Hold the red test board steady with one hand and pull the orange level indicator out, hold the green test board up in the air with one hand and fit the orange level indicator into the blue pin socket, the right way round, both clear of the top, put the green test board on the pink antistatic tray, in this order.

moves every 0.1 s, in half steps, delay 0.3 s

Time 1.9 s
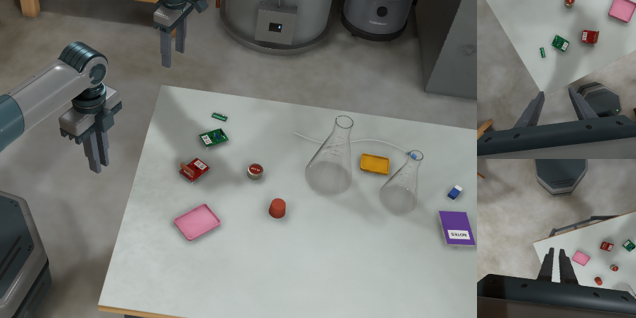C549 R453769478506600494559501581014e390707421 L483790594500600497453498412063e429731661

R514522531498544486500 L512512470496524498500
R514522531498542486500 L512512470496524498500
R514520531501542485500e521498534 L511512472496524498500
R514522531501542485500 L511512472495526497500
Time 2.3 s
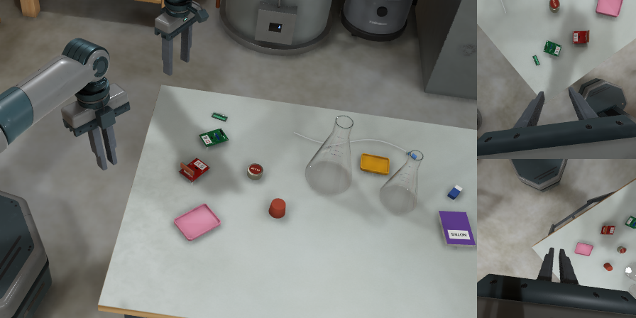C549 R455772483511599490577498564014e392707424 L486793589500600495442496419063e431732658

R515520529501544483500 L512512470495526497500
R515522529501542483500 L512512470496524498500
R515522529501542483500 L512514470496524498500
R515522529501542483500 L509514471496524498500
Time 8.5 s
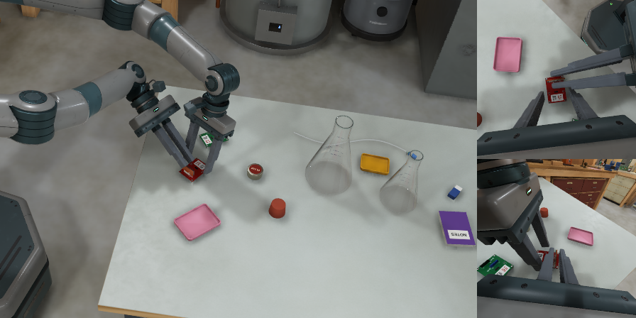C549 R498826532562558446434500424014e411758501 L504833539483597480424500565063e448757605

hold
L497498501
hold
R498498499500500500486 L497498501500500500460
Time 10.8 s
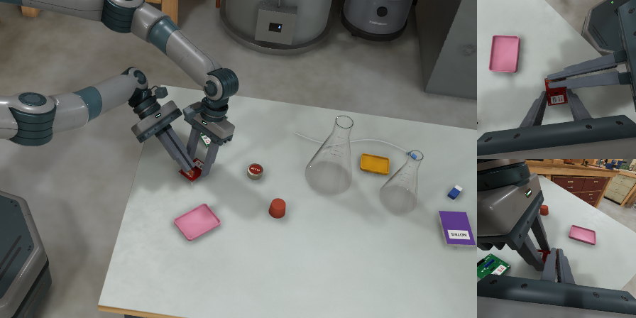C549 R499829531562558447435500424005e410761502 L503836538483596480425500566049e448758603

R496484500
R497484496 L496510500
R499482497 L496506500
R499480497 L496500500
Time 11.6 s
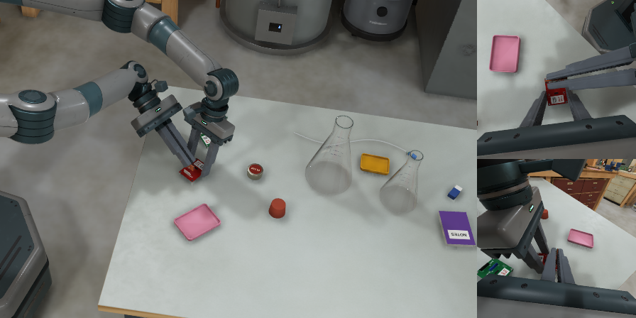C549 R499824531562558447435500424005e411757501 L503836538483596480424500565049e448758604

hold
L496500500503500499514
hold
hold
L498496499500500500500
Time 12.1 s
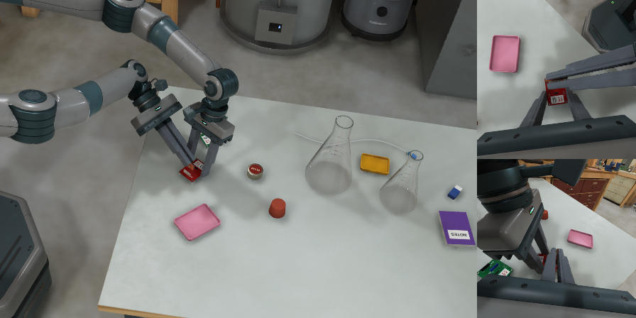C549 R499823531562558447435500424005e411757501 L503836538483596480424500565049e448758604

R496496498 L497494501
R492482503 L499480502
R486468507 L500468504
R484460506500496500500 L504458506
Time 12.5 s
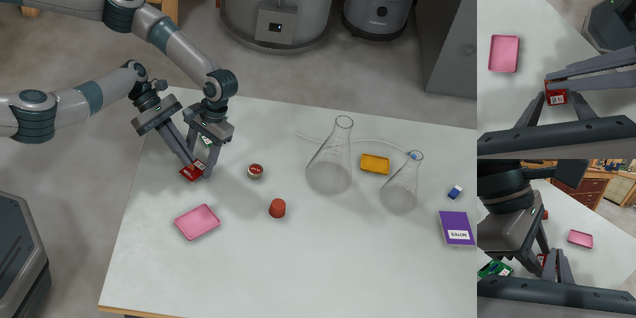C549 R499823531562558447435500424005e411757501 L503837538483597481424500565063e448758604

R486462498500488500500 L502460510500498500500
R489468486500476500500 L503464512498490499500
R491472478500466500500 L503470517496482500500
R490476473500460500500 L504476520496476500500
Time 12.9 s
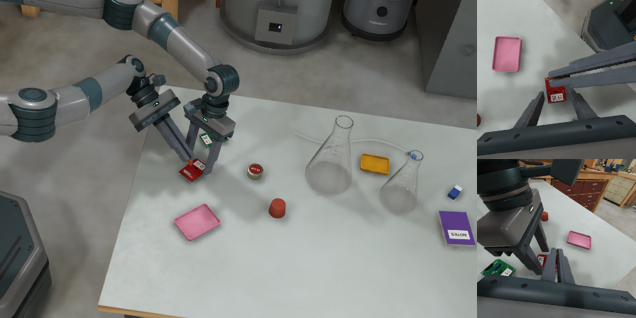C549 R497819533562558447435500424005e412754499 L504833539483597480424500565063e449756605

R489478471500456500500 L504478520493474501500
R490480469500456500500 L503480521493474501500
R491482467502456501500 L502482523493474501500
R493482468502456501500 L502486523493472501500
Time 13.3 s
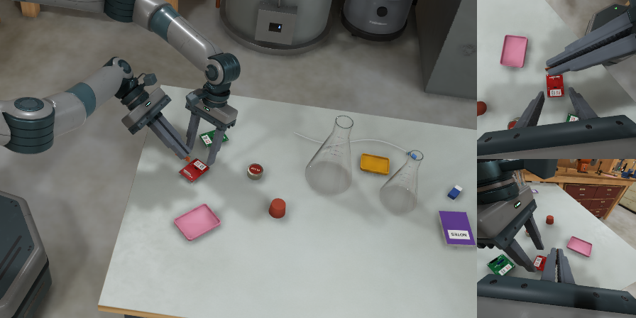C549 R496814530571557459450500413005e414748484 L505827542485596477419501558063e448754610

R494484466502456501500 L504486524493472501500
R494484466500456500500 L504486524493472501500
R494484466500456500500e470472400 L506486525494474499500e492498536
R493486468500456500500e466472404 L504490524496474500500e491496533
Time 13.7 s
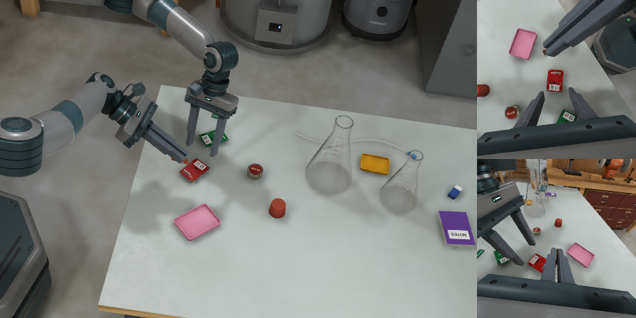C549 R495811524580557480476500403005e413742463 L506824546489595471410503544063e447754619

R494486466500456500500e464472408 L506490525495474502500e489496532
R494486466500456500500e458476410 L505492527493472501500
R494486466500454500500e459476419 L505492527493472501500
R494486466502454501500e457484422 L505494527493474501500
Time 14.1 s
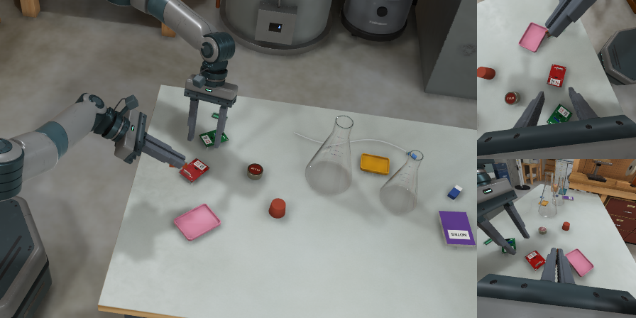C549 R494808518582557505506500400005e406735441 L507822551495594465403504526063e444753629

R494486466502456501500e458492429 L505494527493474501500
R495488464502456501500e462492440 L506496525494474499500
R495488464500456500500e469478457 L505498527496472500500
R494488466500454500500e478450476 L505500527495472502500
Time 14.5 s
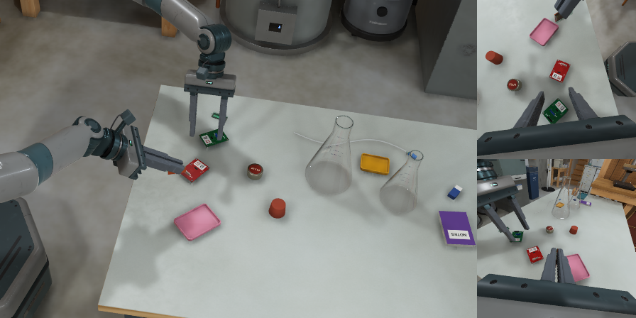C549 R493806512577558528534500406005e398732426 L509821556500592461400504509063e442754637

R494488466501456498500e495424506 L505502527493474501500
R496484465501456498500e508404535 L506502525493474501500
R495486464500456500500e518408555 L506504525494474499500
R496484465500456500500e525428565 L506506525494472499500
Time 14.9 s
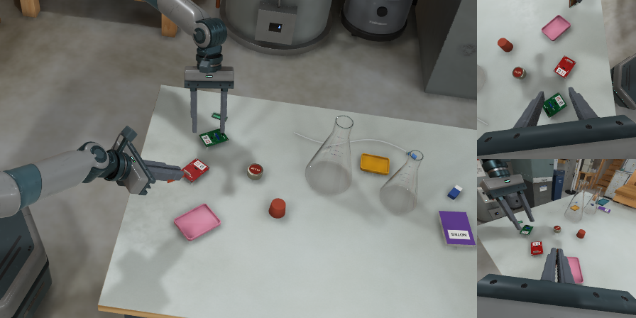C549 R493805506566558548558500419005e393725420 L510822561507591458400504491063e439754643

R496484465500456500500e526458558 L505510522494474499500
R494486466500456500500e526494543 L507514519493474501500
R492490465499456502500e524524529 L507518514495474502520
R491494467499460502500e522542519 L505518509495476502500
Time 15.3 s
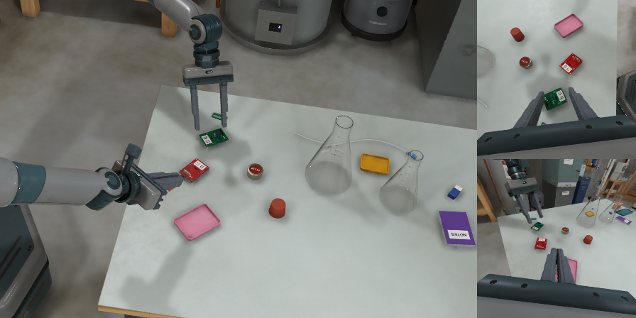C549 R493803500554557562576500435005e395713426 L511823565513589457403503477063e436755648

R493496472499466502500 L503518504496478500500
R494494480500474500500 L502512501496484498500
R493494486500482500500 L498508499498488499500
R495494491501490498500
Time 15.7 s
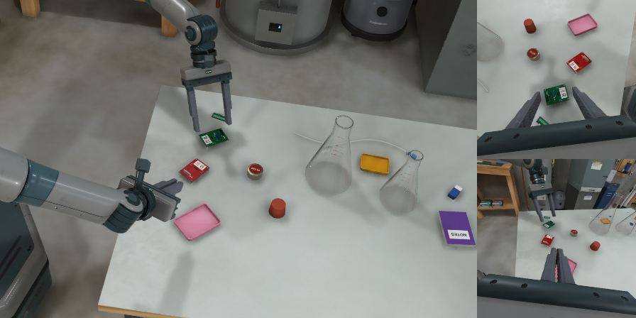C549 R492801494535557574590500457005e399714432 L513826568519588456408501461083e434756651

R495498496501494498500 L496500498
L498498499500498500500
hold
R497498501500500500500
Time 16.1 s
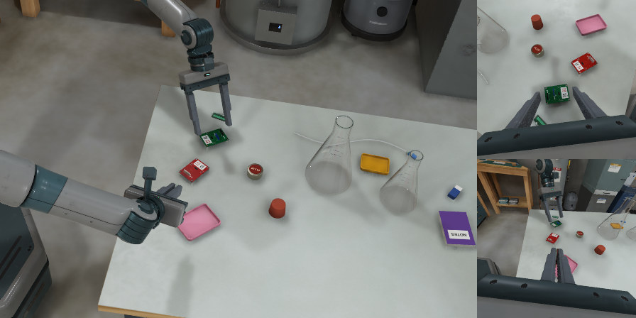C549 R492800491525557578595500469005e401718434 L513828568523587456411500454083e433757652

hold
hold
L498508495
L500520491498502499500
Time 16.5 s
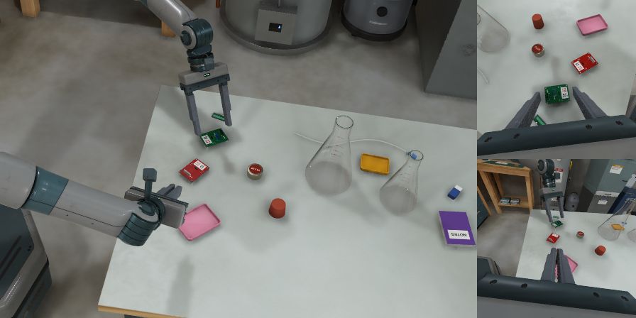C549 R492801491524557579596500471005e401719434 L513828568524587456412500453083e433758652

L502528490
L503526493
L501520494
L499512493
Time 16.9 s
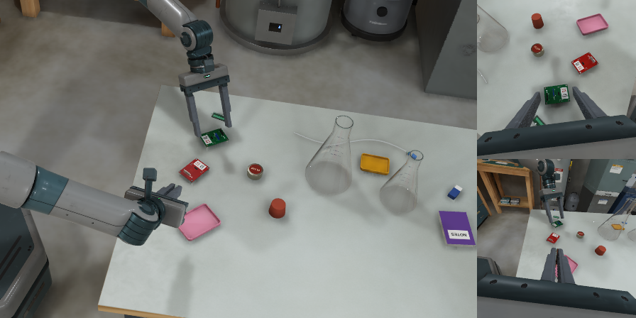C549 R492801491524557578596500471005e401719434 L514831567523587456412500453083e433759651

hold
hold
hold
L497498501500500500460
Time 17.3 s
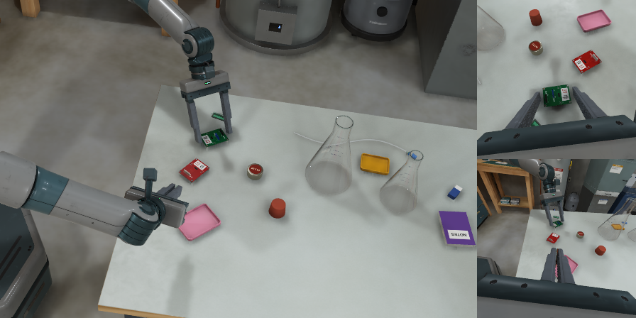C549 R492801491524557578596500471005e401719434 L514834566523586455411500454083e434761650

L497498501500500500460
L498498499500500500460
L498498499500500500490
L496498498500500500490
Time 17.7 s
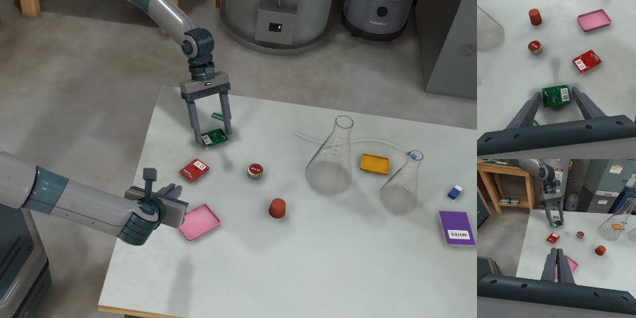C549 R492801491524557578596500471005e401719434 L514835566523586455411500454069e434761650

L496498498500500500490
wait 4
R496498503 L495478491
R499498506 L491460476500504500500
R501498512 L481442447501516498500
R501498516 L468440417500528500500
R502500519 L461446395500538500500e536482437
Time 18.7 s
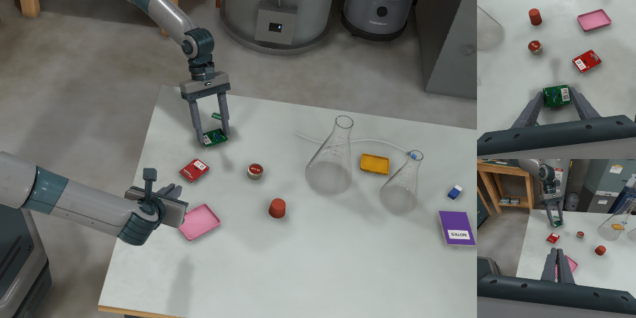C549 R492801491524557578596500471005e401719434 L514834566523586455411500454069e434761650

R502502519 L459456386500540500500
R503504517 L458464383500542500500
R502504519 L456472382500542500500
R500504518 L456474382500542500500
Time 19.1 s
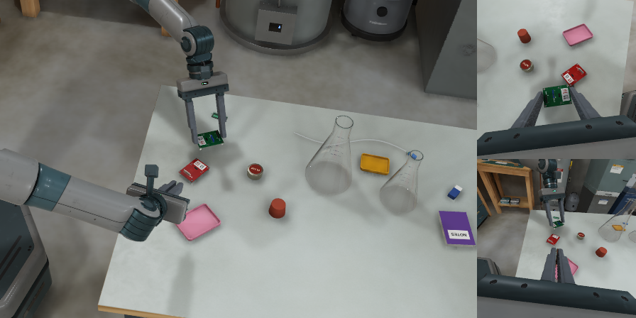C549 R493801494524557578596500471005e402719436 L509824551515586452405500470069e439757641

R500504518 L459478381500540500500
R501506516 L457480380500540500500e528498389
R503508517 L458482383500540500500e522496387
R501508516 L461482395501536498500e521490390
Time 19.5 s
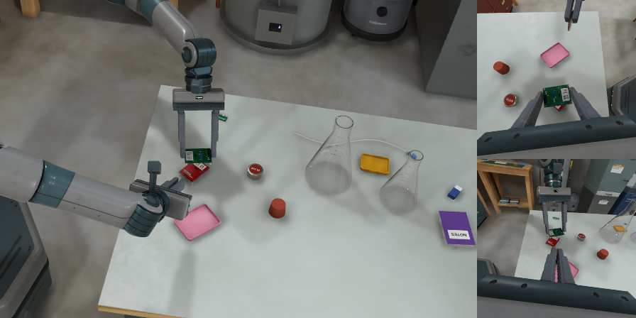C549 R494802498524557578596500471005e403720438 L502819530502586450400500496069e445757625

R501508516 L467484410499530497500
R500508513 L476486433499522497500
R500508513498500499500 L482488454498516499500
R500506509 L489490473500510500500
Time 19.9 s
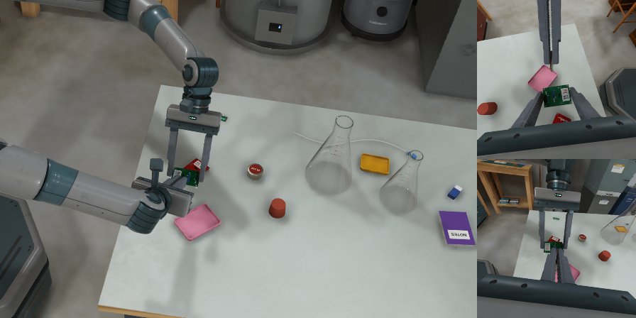C549 R494804501524557579596500471005e404721440 L495816510490587451402500519069e448756607

R499504506 L493494486
L496496494500502500500
hold
hold
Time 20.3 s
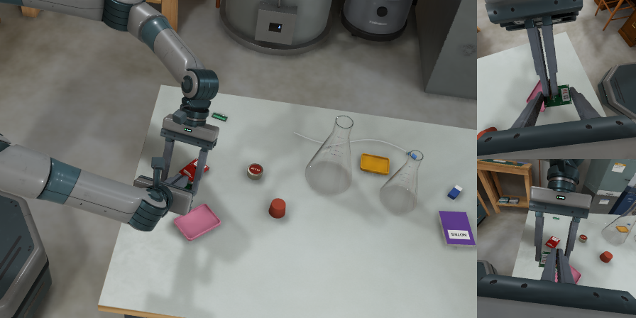C549 R495805503524557578596500471005e405722441 L493815502486586452404500529069e449755601

hold
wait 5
R497498501
L497498501
hold
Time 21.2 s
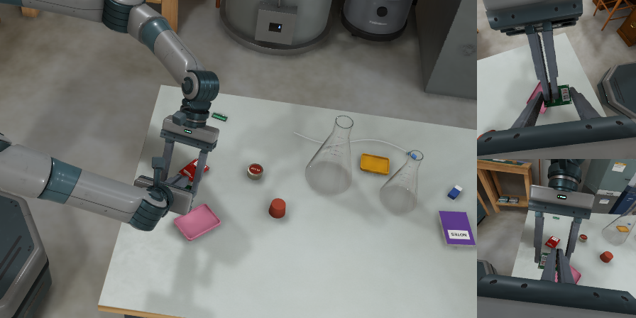C549 R495806503524558578596500471005e405723442 L493815501485586452404500529069e449755600

L497498501
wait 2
R496500500
R494502499
R494504499
hold
R496502500
R498502499
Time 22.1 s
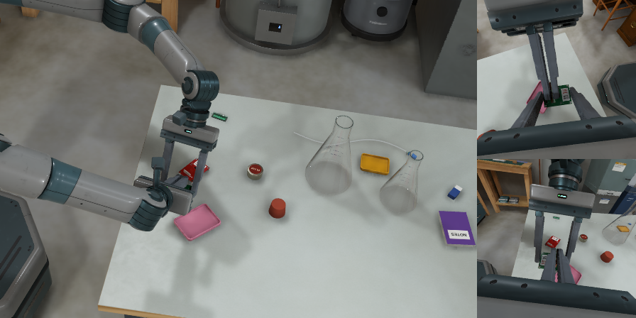C549 R495806503524558578596500471005e405723442 L493815501485586452404500529069e449755600

R498504499
R498504499
R497506501
R496510500501500498500 L497496501
